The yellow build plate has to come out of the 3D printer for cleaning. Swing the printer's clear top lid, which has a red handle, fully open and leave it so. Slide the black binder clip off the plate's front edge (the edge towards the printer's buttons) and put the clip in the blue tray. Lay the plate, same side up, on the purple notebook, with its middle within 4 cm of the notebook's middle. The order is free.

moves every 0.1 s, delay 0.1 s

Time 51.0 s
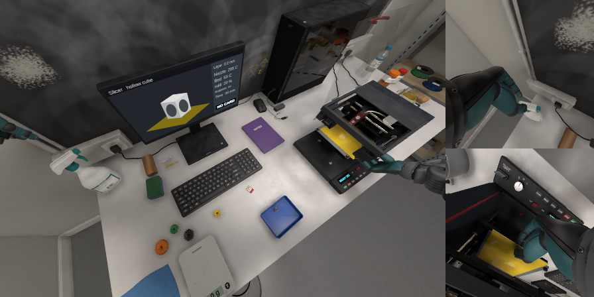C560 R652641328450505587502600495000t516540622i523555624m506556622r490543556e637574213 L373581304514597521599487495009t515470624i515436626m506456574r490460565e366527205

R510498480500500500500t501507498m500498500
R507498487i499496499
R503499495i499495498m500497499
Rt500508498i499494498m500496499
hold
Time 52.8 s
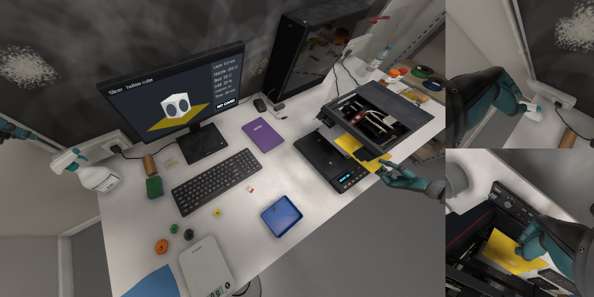C560 R663639308450500587500600500000t515543622i519554624m505553623r490543556e639574198 L373581304514597520599487495009t515470624i515436626m506456574r490460565e366527205

R528497449504500502500i501481491
R523498448504500502500t503532482m497486492
R512499449503500502500
R487502457502501502500t503534480i498481490m497485491e493497455
R462503468501502501500e489498445
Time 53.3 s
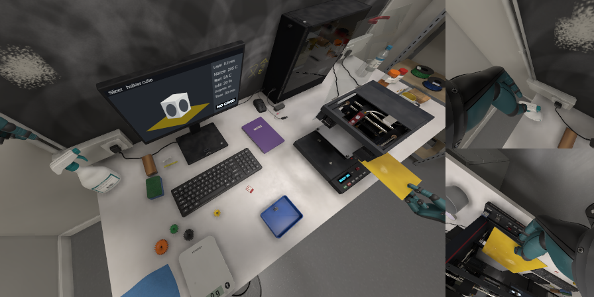C560 R671638284451494587497600505000t517543623i522553624m508553623r490543556e638573181 L374581304514597520599487495009t515470624i515436626m506456574r490460565e366527205

R446504475501502501500t504535478i497480489m497484490e486498445
R444504477500502500500e484496451
R445504477500502500500
R445504476500502500500
R445504476500502500500
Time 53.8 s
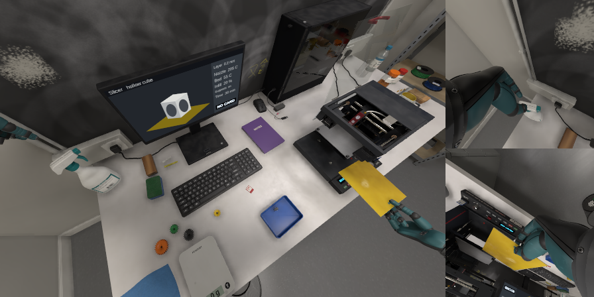C560 R644640271455494589497600506000t517542623i523553624m506552623r490543556e631571157 L373581304514597520599487495009t515470624i515436626m506456574r490460565e366527205

R444504478499502500500
R443504485500502500500
R443504495500502501500
R447505512500503500500
R453505529500503500500
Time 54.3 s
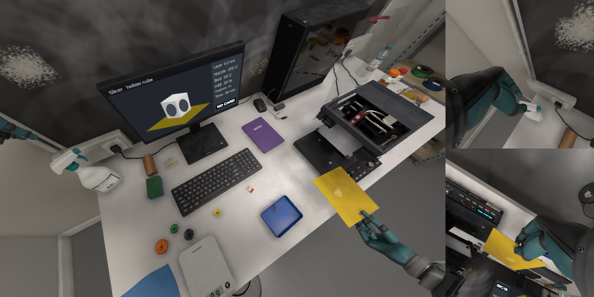C560 R617642267460495591498600505000t517542623i523553624m506552623r490543556e625567149 L373581304513597520599487495009t515470624i515436626m506456574r490460565e367527205

R462504543500502500500
R469504550500502500500t502535478i495481490
R472504553499502500500
R473503553500502500500
R472504553500503500500
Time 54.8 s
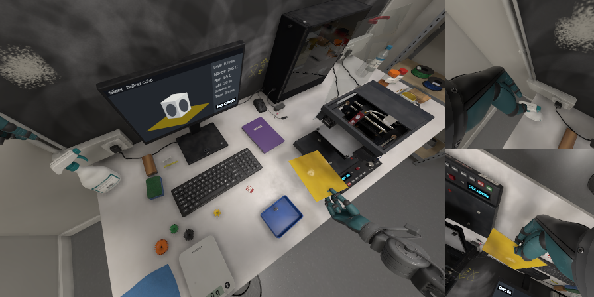C560 R600644290463495593498600505000t517542623i524553624m506552623r490543556e637569174 L374581304513597520599487495009t515470624i515436626m506456574r490460565e366527205

R472504553500503500500
R471506552499503500500
R472503552499503500500
R472503552
R473503553500502500500
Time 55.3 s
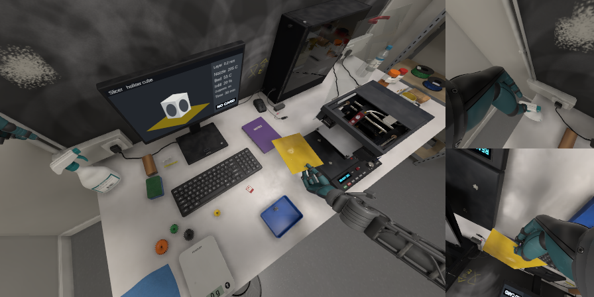C560 R586646316468496595498600504000t517542623i524552624m506552623r490543556e638582200 L374581304513597520599487495009t515470624i515436626m506456574r490460565e366527205

R472504553500503500500e488522553
R472503552500503500500
R472503552500503499500
R473504552499503499500
R472504552500503500500
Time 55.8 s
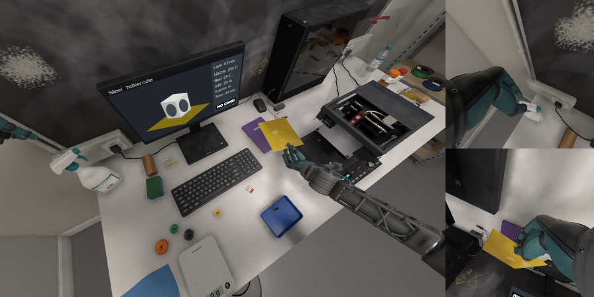C560 R572648342472496596499600503000t517542623i524552624m506552623r490543556e630592226 L374581304513597520599487495009t515470624i515436626m506456574r490460565e366527205

R474504549500502500500
R483503532500502500500
hold
R501500500
hold
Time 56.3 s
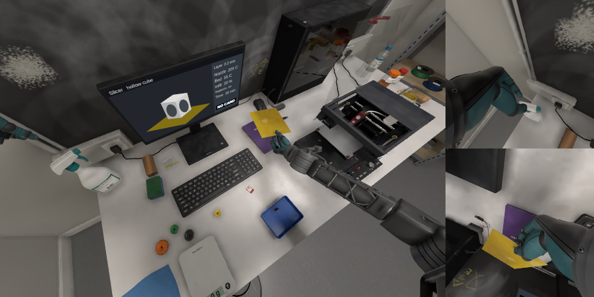C560 R565650356475497597499600503000t517542623i524552624m506552623r490543556e622595239 L373581304513597520599487495009t515470624i515436626m506456574r490460565e366527205

hold
R497513501497500499500
R495526502493500498500
R494530502491500498500
R496524502490500497500
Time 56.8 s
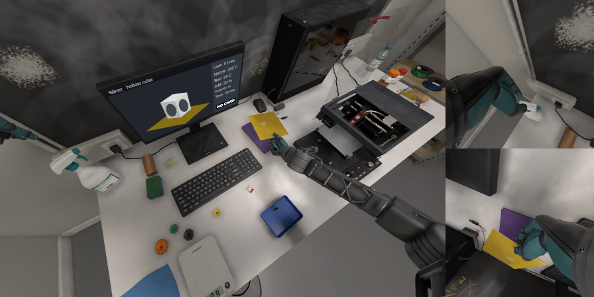C560 R563658356475504597501600496000t517542623i524552624m506552623r490543556e619596243 L373581304513597520599487495009t515470624i515436626m506456574r490460565e366527205

R498518501488500497500
R500514501486500497500
R500511501486500496500
R500510501486500496500
R499509501486500496500
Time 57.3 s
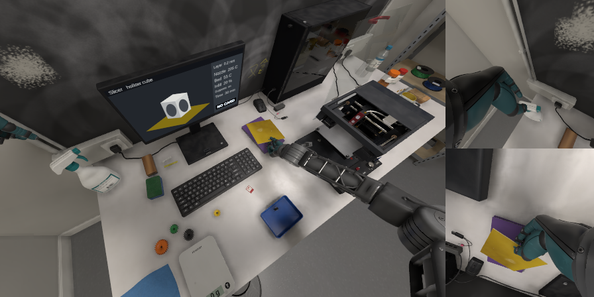C560 R563666356475527593507596474000t517542623i524552624m506552623r490543556e614590251 L374581304513597520599487495009t515470624i515436626m506456574r490460565e366527205

R500508501487501497500
R500507501487500497500
R500508500488500497500t502534480i494480489
R500507499491500498500
hold
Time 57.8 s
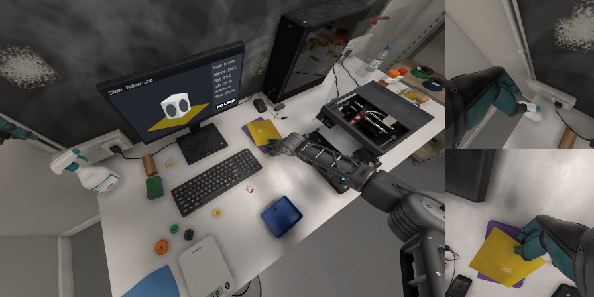C560 R563669357477546586512589455000t517543622i524553624m506553624r490543556e608588256 L374581304513597520599487495009t515470624i515436626m506456574r490460565e366527205

hold
hold
R499503499496500499500t500518492i498489495m499491495
R499502501492500498500t501500500i500499500m500499500
R499500502490500497500t500498500i500502500m500502500
R499498503489501497500t500500499i499501500m501500500
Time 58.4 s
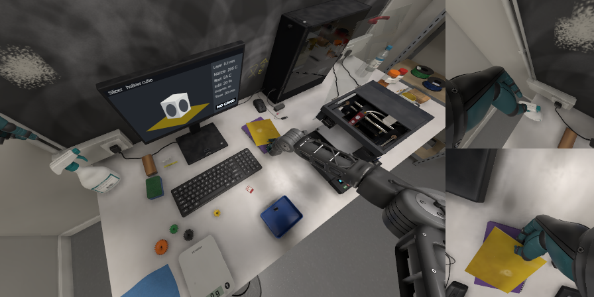C560 R563670357478553582514584448000t517541623i524554625m505554625r490543556e604587259 L374581304514597520599487495009t515470624i515436626m506456574r490460565e366527205

R499497502489501497500t500499499i500502499m500502499
R499497501489500497500m500500499
R500497499490500497500t499486501i501512500m500512500r500499503
R501497498489500497500t499486502r500498506
R501497497489500497500t499483502i500514501m500517500r500498507
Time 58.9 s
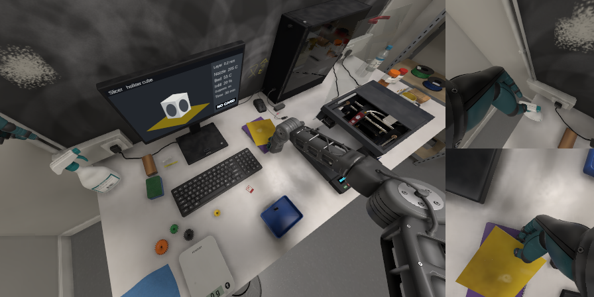C560 R563669357481569570518573434013t516534623i524562625m506562624r490542558e597586264 L373581304513597520599487495009t515470624i515436626m506456574r490460565e366527205

R501498497489500497500t499492501i499506501m500510501r500499505
R500498497490501497500t499493500i499506500m500511500r500500504
R500499497490501498500m501508501
R501498497493500498500m501507500r500500502
R502498495m500498500
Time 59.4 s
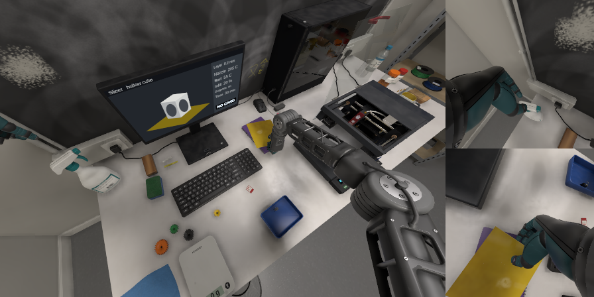C560 R563669355485581557520559422040t515521624i523574625m506578625r490541565e589587268 L373581304513597520599487495009t515470624i515436626m506456574r490460565e366527205

R504496488i500499500m500495500
R506493480t500492500i500508500m500503500e526489490
R507477475t500484500i500515500m500513500e534480486
R507461475e535474484
R507449476e533472483
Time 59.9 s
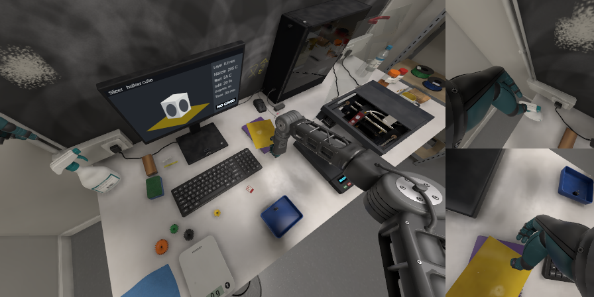C560 R565662347486582556521558421059t515510624i524584625m507584625r490541566e602579263 L373581304514597520599487495009t515470624i515436626m506456574r490460565e366527205

R506447476i500503500e530473481
R505447476e527475480
R505451478e520477484
R504467486
hold
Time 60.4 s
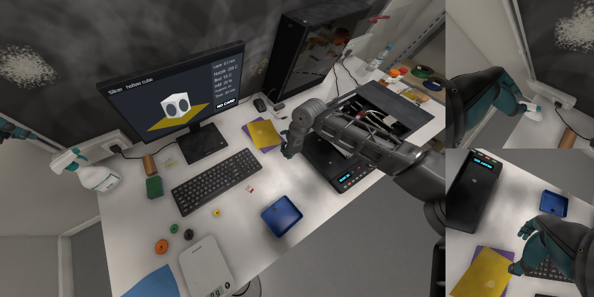C560 R568637335486582556521558421070t515504624i524589625m506589625r490541566e614568254 L373581304514597520599487495009t515470624i515436626m506456574r490460565e366527205

hold
R499500501499500500500
hold
hold
hold
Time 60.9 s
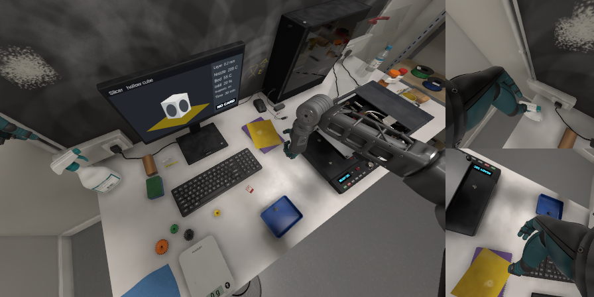C560 R569636335486582555521557421070t515504624i524589625m506589625r490541566e613568254 L374581304514597520599487495009t515470624i515436626m506456574r490460565e366527205

hold
hold
hold
hold
hold
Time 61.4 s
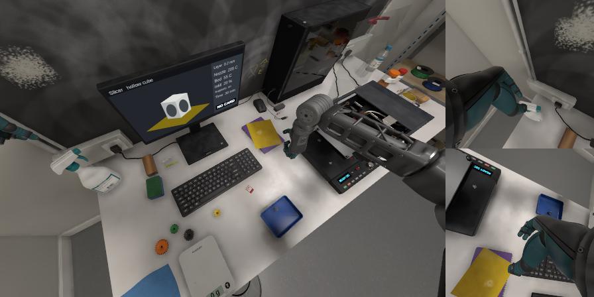C560 R569636335486582555521557421070t515504624i524589625m506589625r490541566e613568254 L373581304514597520599487495009t515470624i515436626m506456574r490460565e366527205

hold
hold
hold
hold
hold
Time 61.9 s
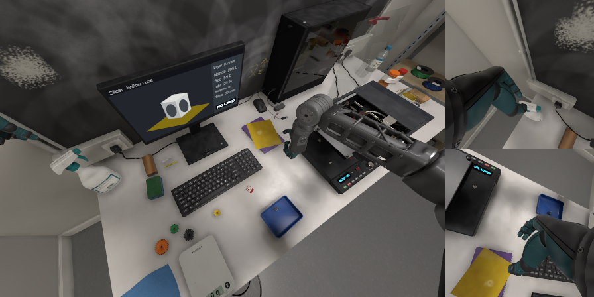C560 R569636335486582555521557421070t515504624i524589625m506589625r490541566e613568254 L373581304514597520599487495009t515470624i515436626m506456574r490460565e366527205

done
